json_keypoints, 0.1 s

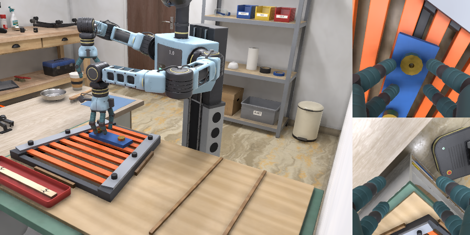R 400 -241 197, 0 0 -100, -94 34 0, 60, tips 19 -38 131, 19 38 131, -19 37 131, -19 -38 131. L 489 114 78, -2 2 -100, -73 -69 0, 35, tips 19 25 131, 19 -26 131, -19 -23 131, -19 24 131. Base. Camera 914 1172 587, -54 -75 -38, -82 57 4
{"right": {"points": [400.0, -241.2, 317.4, 437.8, -254.5, 197.4, 362.7, -227.3, 197.4], "thumb": [18.8, -38.2, 131.5], "index": [18.6, 37.8, 130.9], "middle": [-18.6, 37.4, 131.4], "ring": [-18.6, -37.7, 131.3]}, "left": {"points": [491.1, 111.9, 197.8, 469.1, 95.3, 77.8, 509.3, 133.1, 77.9], "thumb": [18.7, 25.4, 130.9], "index": [18.6, -25.9, 130.8], "middle": [-18.6, -23.5, 130.6], "ring": [-18.6, 23.6, 130.9]}, "base": [0.0, 0.0, 0.000]}

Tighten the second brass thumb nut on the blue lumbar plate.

{"right": {"points": [399.9, -240.9, 317.6, 437.7, -254.3, 197.6, 362.6, -227.1, 197.5], "thumb": [18.8, -38.4, 131.5], "index": [18.6, 37.6, 131.6], "middle": [-18.6, 37.8, 131.4], "ring": [-18.6, -38.0, 131.3]}, "left": {"points": [487.7, 103.3, 197.2, 479.2, 77.5, 77.2, 487.5, 131.5, 77.4], "thumb": [18.8, 25.2, 130.9], "index": [18.6, -25.7, 130.8], "middle": [-18.6, -24.6, 131.1], "ring": [-18.6, 24.5, 131.3]}, "base": [-0.1, 0.1, 0.000]}
